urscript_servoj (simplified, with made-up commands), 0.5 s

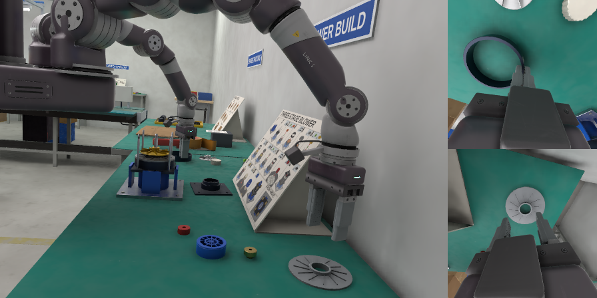R joints 49 67 12 59 -1 42 -41, 398 -579 88, -1 0 -100, -14 -99 0, 56. L joints 9 71 19 52 1 37 -13, 559 261 30, 0 0 -100, -8 -100 0, 5. Torso joints 808. Base. Camera -116 -943 326, 58 80 -18, 82 -57 9
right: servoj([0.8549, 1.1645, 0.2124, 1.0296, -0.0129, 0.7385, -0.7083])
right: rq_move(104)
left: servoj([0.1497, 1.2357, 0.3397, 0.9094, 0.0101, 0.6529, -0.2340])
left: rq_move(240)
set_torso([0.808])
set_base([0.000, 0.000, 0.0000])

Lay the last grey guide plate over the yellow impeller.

right: servoj([0.8558, 1.1641, 0.2127, 1.0301, -0.0122, 0.7379, -0.7097])
left: servoj([0.1415, 1.1664, 0.3604, 0.9633, 0.0074, 0.6480, -0.2032])
left: rq_move(254)
